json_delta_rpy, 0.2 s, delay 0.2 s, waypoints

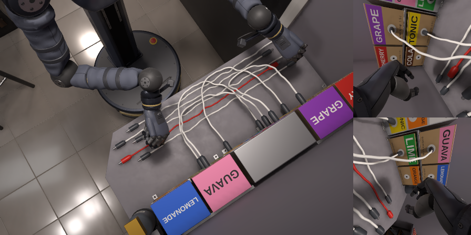R 491 -222 125, 8 -68 -73, 100 2 9, 15, tips 15 26 124, 15 68 125, 6 44 74, -10 40 66, -21 39 59. L 574 377 130, 22 67 -70, -97 26 -6, 14, tips 15 -26 124, 15 -67 125, 6 -44 74, -10 -40 66, -22 -40 59. Camera 637 -229 1117, -15 13 -98, 64 76 0

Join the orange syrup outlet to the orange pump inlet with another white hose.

{"right": {"position": {"x": 6.6, "y": -33.2, "z": -76.5}, "rotation": {"roll": -2.2, "pitch": 1.9, "yaw": -9.1}, "grip": 0.16, "thumb": {"thumb_x": 0.2, "thumb_y": 0.1, "thumb_z": 0.0}, "index": {"index_x": 0.2, "index_y": 0.3, "index_z": 0.1}, "middle": {"middle_x": -0.1, "middle_y": 0.1, "middle_z": 0.2}, "ring": {"ring_x": -0.1, "ring_y": 0.1, "ring_z": -1.5}, "little": {"little_x": 0.2, "little_y": 0.0, "little_z": 0.0}}, "left": {"position": {"x": 10.4, "y": 14.4, "z": -79.4}, "rotation": {"roll": -0.3, "pitch": 0.3, "yaw": 7.9}, "thumb": {"thumb_x": 0.2, "thumb_y": 0.0, "thumb_z": -0.2}, "index": {"index_x": 0.2, "index_y": -0.4, "index_z": -0.4}, "middle": {"middle_x": -0.2, "middle_y": 0.4, "middle_z": -0.6}, "ring": {"ring_x": -0.1, "ring_y": 0.0, "ring_z": 0.0}, "little": {"little_x": 0.2, "little_y": 0.0, "little_z": 0.1}}}
